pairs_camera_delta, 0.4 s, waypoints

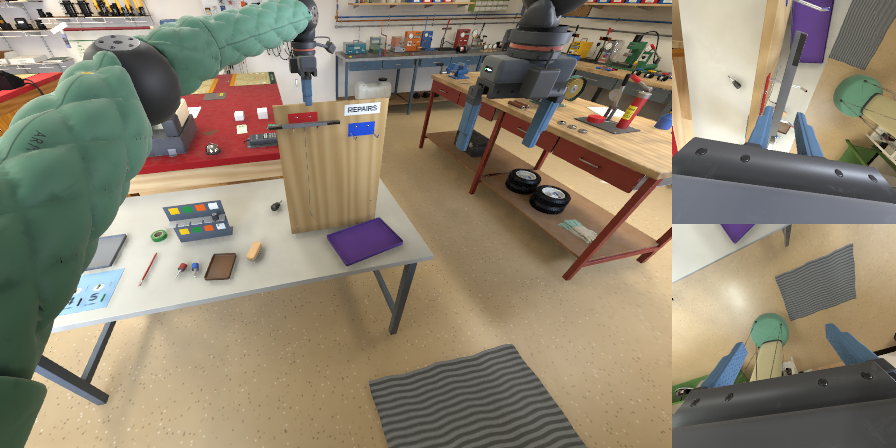R 272 -141 448, 0 76 65, 99 -7 8, 110. L -90 -389 829, 0 77 64, 27 62 -74, 30. Camera 826, 0 -76 -65

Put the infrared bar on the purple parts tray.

R: position x=-1 y=+0 z=-1 rotation rx=+0.1 ry=+0.0 rz=+0.0 | L: position x=+2 y=+51 z=+48 rotation rx=+0.8 ry=+2.2 rz=+2.1
